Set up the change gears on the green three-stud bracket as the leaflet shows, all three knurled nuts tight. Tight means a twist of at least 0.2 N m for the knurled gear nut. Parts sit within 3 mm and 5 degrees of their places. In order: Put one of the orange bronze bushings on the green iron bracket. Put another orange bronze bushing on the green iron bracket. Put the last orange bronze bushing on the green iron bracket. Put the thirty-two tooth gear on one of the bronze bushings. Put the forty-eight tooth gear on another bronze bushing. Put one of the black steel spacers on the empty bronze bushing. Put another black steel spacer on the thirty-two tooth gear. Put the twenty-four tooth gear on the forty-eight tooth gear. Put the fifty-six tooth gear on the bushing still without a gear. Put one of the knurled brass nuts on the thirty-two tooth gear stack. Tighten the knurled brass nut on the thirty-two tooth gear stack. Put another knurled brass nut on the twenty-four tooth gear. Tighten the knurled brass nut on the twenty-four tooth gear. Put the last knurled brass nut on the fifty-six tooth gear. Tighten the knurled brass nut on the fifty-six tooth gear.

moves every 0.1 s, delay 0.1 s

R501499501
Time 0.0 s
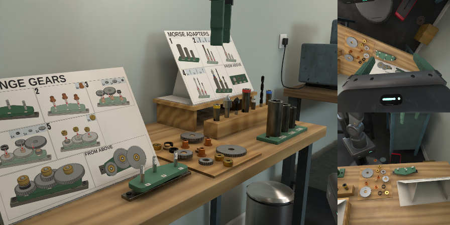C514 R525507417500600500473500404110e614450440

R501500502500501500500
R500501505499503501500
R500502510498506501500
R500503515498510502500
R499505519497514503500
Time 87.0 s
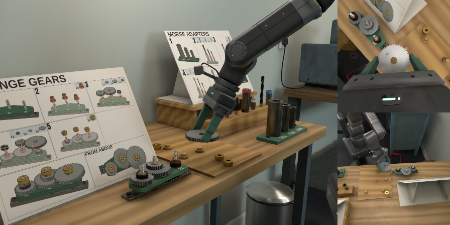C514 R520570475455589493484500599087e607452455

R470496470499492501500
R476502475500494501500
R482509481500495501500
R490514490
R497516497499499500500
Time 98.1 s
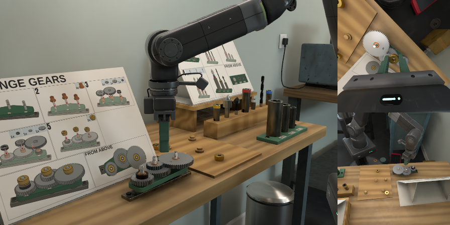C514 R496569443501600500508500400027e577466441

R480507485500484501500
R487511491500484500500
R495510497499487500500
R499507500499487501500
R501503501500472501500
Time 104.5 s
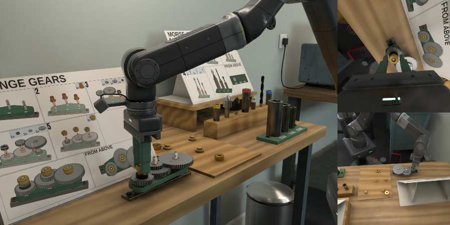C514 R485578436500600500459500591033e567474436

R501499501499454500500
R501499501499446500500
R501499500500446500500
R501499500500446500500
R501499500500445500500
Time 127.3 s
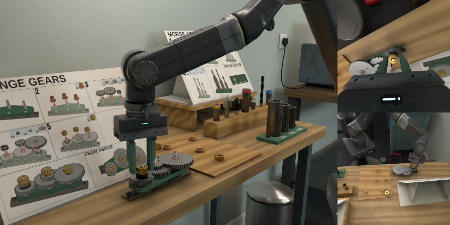C514 R485579436500600500415500447033e566475436

R501499500500446500500
R501499501500446500500
R501499501500446500500
R501499501499446500500
R501499500499446500500
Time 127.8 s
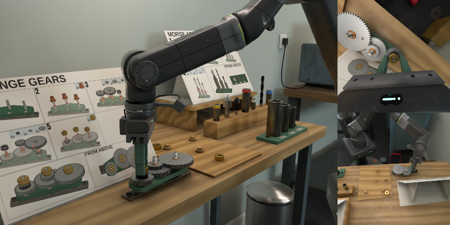C514 R485579436500600500503500400033e566475436

R501499500500446500500
R501499500500445500500
R501499501500445500500
R501500501500446501500
R501500501500446501500
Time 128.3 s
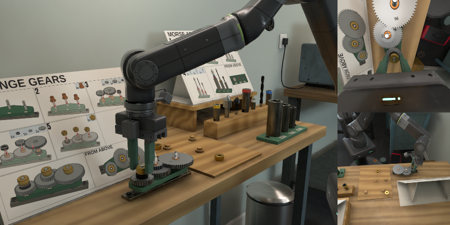C514 R485579436501600500588500452033e566475436

R502499500500446500500
R501499500500446500500
R501499500500446500500
R501499501500446500500
R501499501499445500500
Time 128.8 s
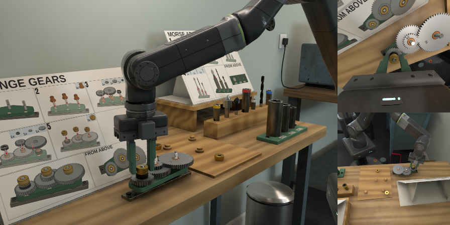C514 R485579436500600500586499551033e566475436

R501499501499445500500
R501499501500446500500
R501499500500450500500
R501499500500469500500
R501499501500489501500
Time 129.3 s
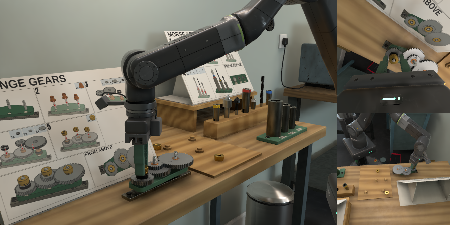C514 R485579436501600500506500600033e566475436

hold
R501499501500501500481
R501499500
hold
hold
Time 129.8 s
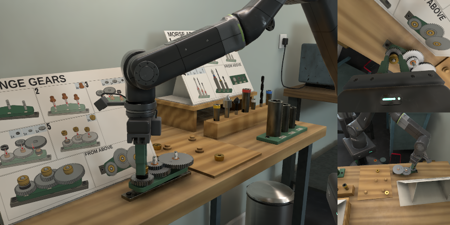C514 R485579436500600500503500600027e566475436

R501499501500503500500
R501499501500523500500
R501499501500544500500
R501499501500552500500
R501499500500554500500
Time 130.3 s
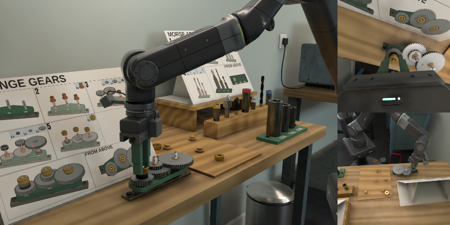C514 R485579436501600500546500589027e566475436

R501499500500555500500
R501499500500554500500
R501499500500554500500
R501499500500554500500
R500498500501554500500
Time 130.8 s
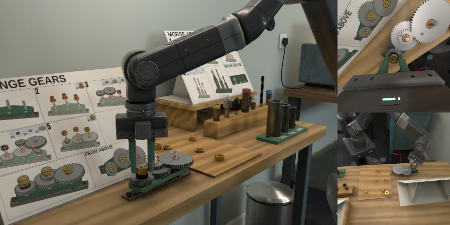C514 R486579436500600500600500506027e566475436

R500498500501555500500
R500498500500555500500
R500498500500554501500
R499498500500554501500
R499498500500554501500
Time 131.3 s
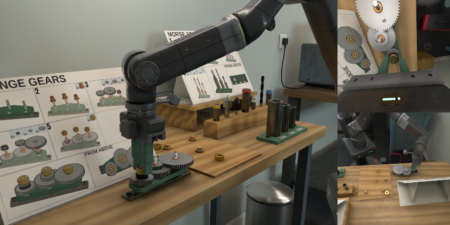C514 R486579436501600500555500417027e566475436

R499498500500554501500
R501498501500555500500
R501499501500555500500
R501499501500555500500
R501499500500555500500
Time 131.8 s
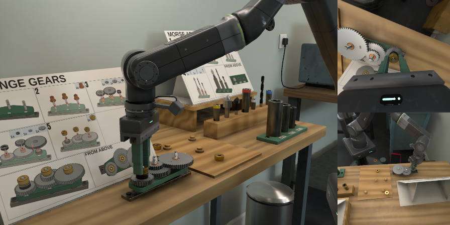C514 R485579436500600500457500410027e566475436

R501499500501555500500
R501499500500555500500
R501499500500555501500
R501499500500555500500
R500499499500554500500
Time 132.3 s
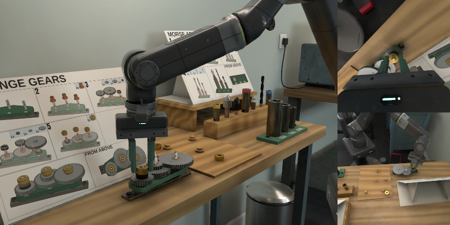C514 R486579436500600500400500492027e566475436

R500499500500555500500
R500499500500555500500
R500499501500555501500
R500499501500551500500
R501499501500532500500
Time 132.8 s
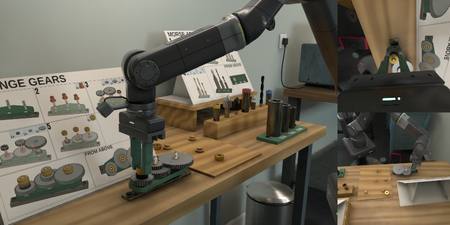C514 R485579436500600500442500582027e566475436

hold
hold
hold
hold
hold
R501499502
hold
hold
R501499501
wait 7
R501499501500500500510
R501499501500500500506
hold
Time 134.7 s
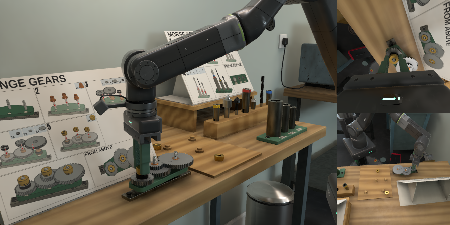C514 R485579436500600500458500591027e566475436

hold
hold
hold
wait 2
R501495501500496500500
R502490502500492500500
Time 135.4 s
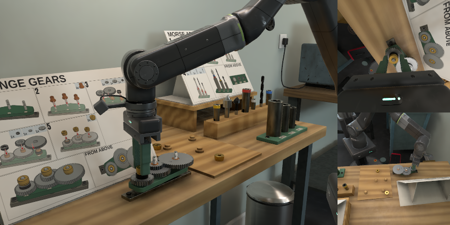C514 R485579436500600500457500590033e566475436

R505484505500488500500
R509482509500484500505
R518486516500482500500
R526493524500482500500
R531498530500482500500
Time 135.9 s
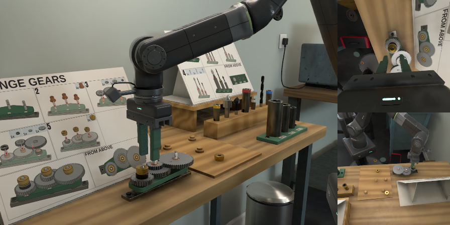C514 R491572441500600500434500575033e571470439

R534502532500482500500
R535504533500482500500
R535504533500482500500
R535504533500482500500
R535503533500482500500
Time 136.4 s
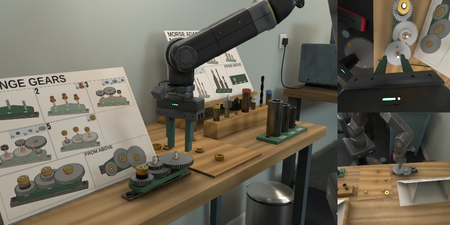C514 R510574459500600500412500548038e583462447

R535503533501482500500
R534504532501483500500
R533504531500483500500
R531504529500482500500
R527505525501482500500
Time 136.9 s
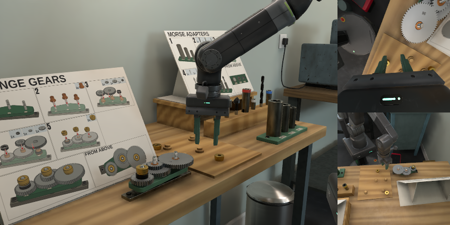C514 R528576476499600500401499516038e593456454

R522507520501482499500
R516510514500482499500
R510512509500483500500
R505510505501486500500
R502506502501486500500
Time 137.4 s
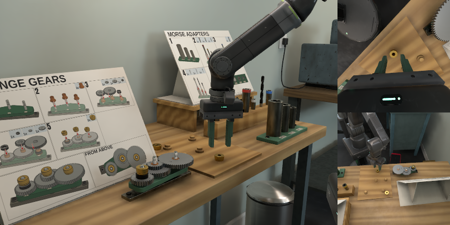C514 R537581485500600500402500482038e596456458

R501503500500472500500
R501501499500455500500
R501500499500447500500
R501499500500449500500
R501499500500469500500
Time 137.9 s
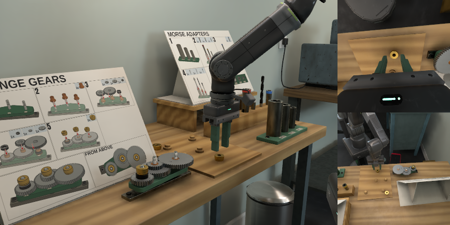C514 R537583485500600500438500422038e595456458

R500499500500490500500
hold
R501500500500500500500
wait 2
R500504499
R500510499
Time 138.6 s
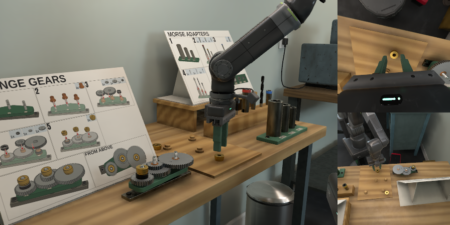C514 R537583485500600500453500412038e595456458

R500514500
R501515500
R501512499
R501506499
R501502500
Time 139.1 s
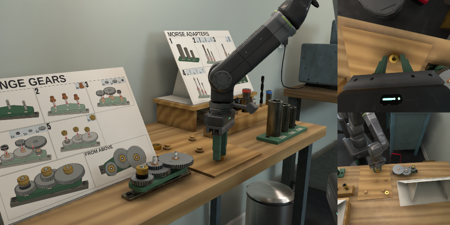C514 R537590485500600500453500412038e589459459

hold
hold
R500499500500500499476
hold
hold
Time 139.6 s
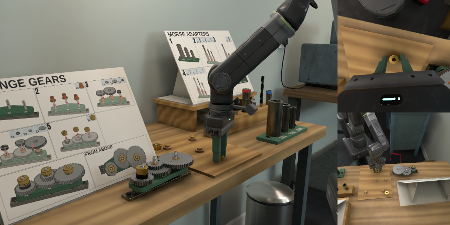C514 R537590485501600500453500412036e588459459

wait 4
R501500499
hold
R501500499
R501500499
hold
hold
R501496500500496501500
R500490499500491501500
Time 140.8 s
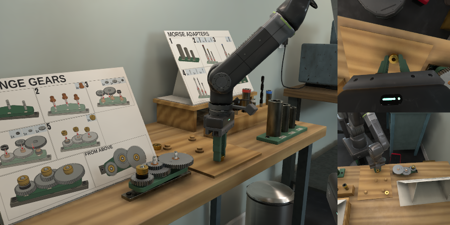C514 R537590485501600500453500412027e588459459

R499480498500487500500
R495473496500484500500
R487471489500483500500
R478471482500482500500
R471477476500482500500
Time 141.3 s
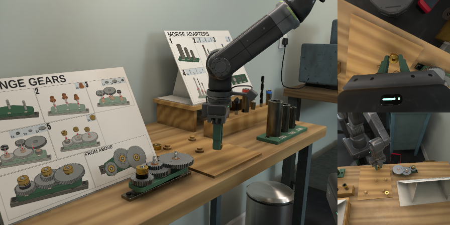C514 R534579482500600500477500403027e595456457

R467483474500483500500
R465488472500483500500
R464491472500482500500
R464492472500482501500
R465493472499482501500
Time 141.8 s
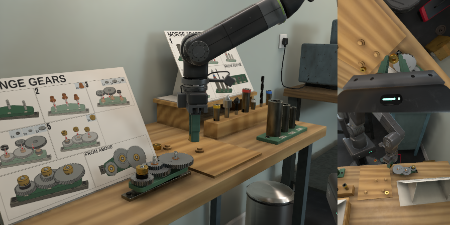C514 R515570468501600501511501401027e589458451

R467494472499482500500
R469496474500483500500
R473499478500483501500
R477503482500482501500
R485508489499482500500
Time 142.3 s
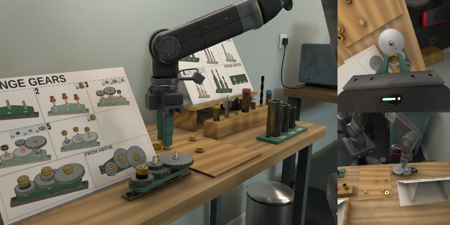C514 R497568454500600501544500410027e578465445

R492512494499483500500
R497509498500487501500
R500506499500487501500
R502502500500472500500
R501500501500455500500
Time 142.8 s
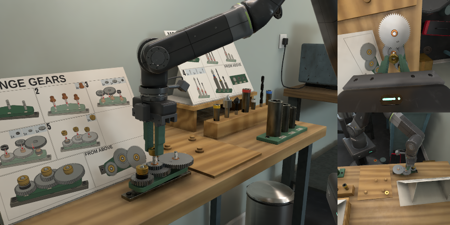C514 R492573450500600500569500427027e572469443

R501499501500447500500
R501499500500446500500
R501499500500446500500
R501499500500446501500
R501499501500446501500
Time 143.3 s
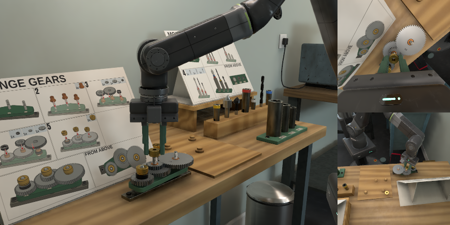C514 R492574450500600500599500515027e572469443

R501499501500449500500
R501499501500469500500
R501499500500490500500
R501498500500498500500
hold
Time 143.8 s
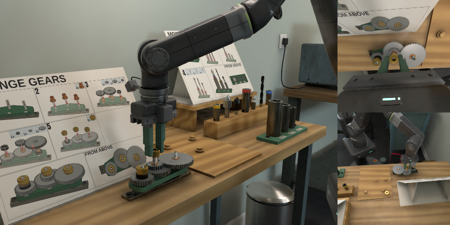C514 R492574450500600500567500575027e572469443

hold
hold
R502501501
R502502502
R501503502
R501503501
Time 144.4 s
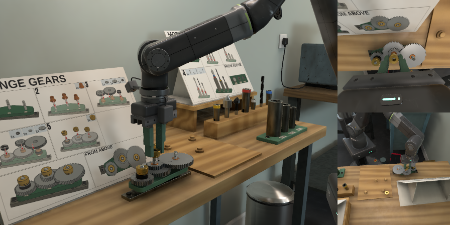C514 R492574450500600500566500575027e572469443

R501504500
R501504500
R501503500
R501503500
R502504500
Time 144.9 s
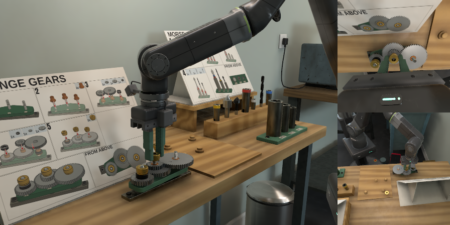C514 R492577450500600500566500575027e571470443

R501503501
R502502501
hold
hold
R501502500500522500500
R501502500500544500500
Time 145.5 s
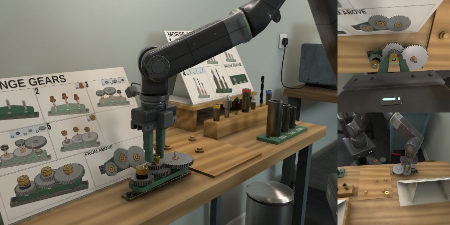C514 R492578450500600500566500575027e571470443

R501502500500552500500
R501502500500553500500
R501502500500553500500
R501502500500553500500
R501502500500553500500
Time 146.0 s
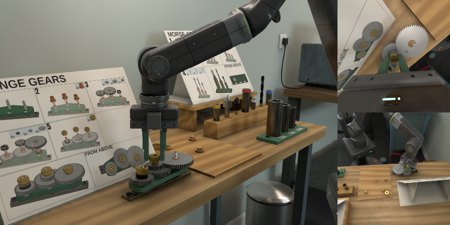C514 R492578450500600500600500492027e571470443

R501501501500553500500
R501501501500553501500
R501501501500553501500
R501501500499553500500
R501501501499553500500
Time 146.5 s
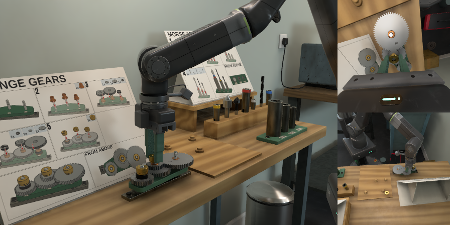C514 R492578450500600500547501412027e571470443

R501501501500553500500
R501501501500553500500
R501501501500553500500
R501501501500553500500
R501501501500553501500
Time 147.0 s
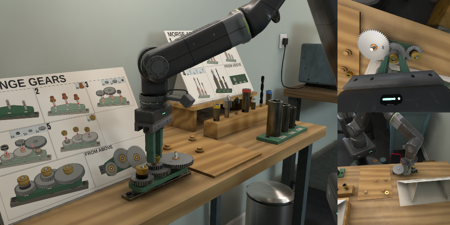C514 R492578450500600500451500413027e570470443

R501500501500553501500
R501500501500553500500
R501500501500553500500
R501500501500553501500
R501500501500553501500
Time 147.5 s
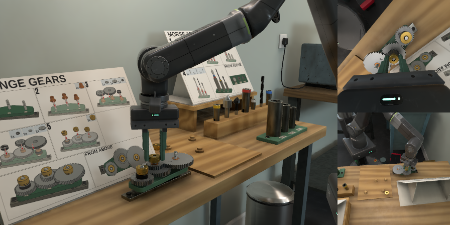C514 R492578450500600500400500495027e570470443

R501500501500552500500
R501500500500552500500
R501500500500552501500
R501500500500549501510
R501500500500530500506
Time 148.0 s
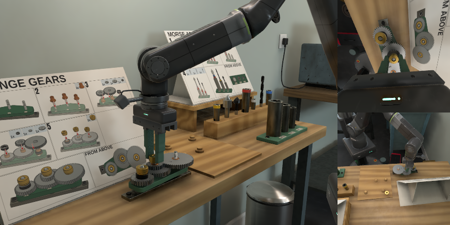C514 R492578450500600500442500582027e570470443

R501500501500510500500
hold
hold
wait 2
R501499500
hold
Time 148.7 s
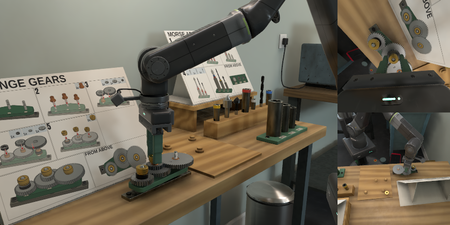C514 R492578451500600500466500594033e570470443

hold
R501499500500477500500
R501499500500454500500
R501499500500447500500
R501499501500446500500
R501499501500445500500
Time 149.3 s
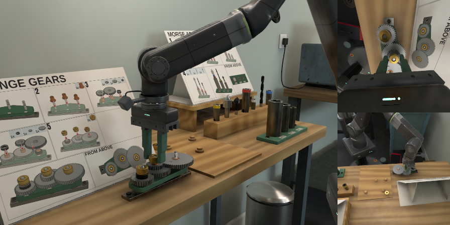C514 R492578450500600500416500554033e570470443

R501499500500446500500
R501500500500446500500
R501500500500446500500
R501499501500446500500
R501499501500446500500
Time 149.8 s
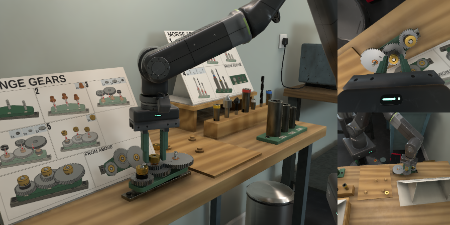C514 R492578450500600500411500455033e571470443

R501499500500446500500
R501499500500445500500
R501499500500445500500
R501499501500446500500
R501500501500446500500
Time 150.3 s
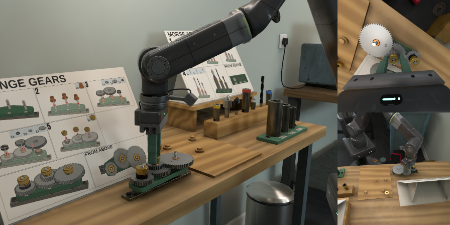C514 R492578450500600500494500400033e571470443

R501500500501446500500
R501499500501446500500
R502499500500446500500
R501499501500446500500
R501499501500446500500
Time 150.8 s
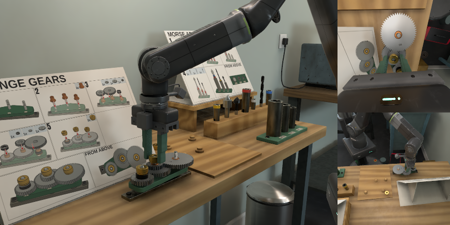C514 R492578450500600500583500444033e571470443

R501499500500446500500
R501499500500446500500
R501499500500445500500
R501499500500445500500
R501499500500446501500
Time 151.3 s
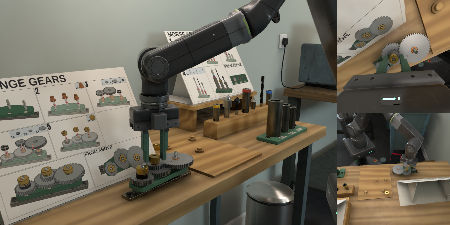C514 R492578450500600500590500544033e570470443

R501499501500446501500
R501499501500446500500
R501500501500450500500
R501500500500469500500
R501499500500489500500
